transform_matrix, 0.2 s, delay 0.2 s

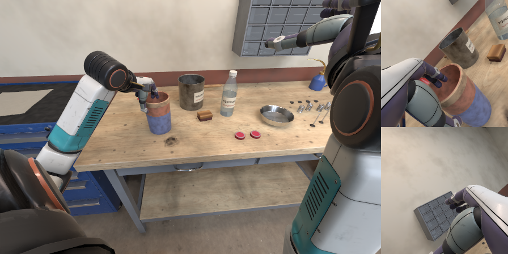R 477 109 425, 53 84 -11, 79 -44 43, 93, tips 15 -10 122, 21 103 119, 4 105 123, -13 105 119, -28 102 98. L 406 493 163, 20 10 -97, -88 -42 -22, 67, tips 15 -7 122, 24 -90 123, 6 -87 123, -9 -32 79, -18 -32 71. Camera 109 55 454, 60 49 -63, 64 -77 0
right matrix: -0.318 0.788 0.527 0.477 0.316 -0.435 0.843 0.109 0.894 0.435 -0.110 0.425; gripper: 0.093; thumb: 0.015 -0.010 0.122; index: 0.021 0.103 0.119; middle: 0.004 0.105 0.123; ring: -0.013 0.105 0.119; little: -0.028 0.102 0.098
left matrix: 0.428 -0.881 0.201 0.406 -0.904 -0.416 0.099 0.493 -0.004 -0.224 -0.975 0.163; gripper: 0.067; thumb: 0.015 -0.007 0.122; index: 0.024 -0.090 0.123; middle: 0.006 -0.087 0.123; ring: -0.009 -0.032 0.079; little: -0.018 -0.032 0.071

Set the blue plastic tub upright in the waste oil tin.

right matrix: -0.318 0.788 0.526 0.477 0.316 -0.436 0.843 0.109 0.894 0.435 -0.110 0.425
left matrix: 0.428 -0.881 0.201 0.407 -0.904 -0.416 0.099 0.493 -0.004 -0.224 -0.975 0.155; gripper: 0.041; thumb: 0.015 -0.017 0.122; index: 0.024 -0.073 0.123; middle: 0.007 -0.069 0.123; ring: -0.009 -0.031 0.079; little: -0.018 -0.033 0.071
